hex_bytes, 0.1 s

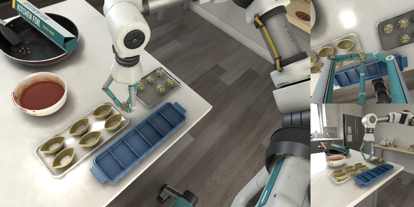R -17 575 386, 0 100 0, 100 0 -7, 23, tips 0 -19 199, 15 9 198, -15 9 198. Base. Camera 656, 12 81 57, 99 -14 0

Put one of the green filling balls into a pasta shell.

7AC7A28008038026F7F4E800800800800800800800800800800800800
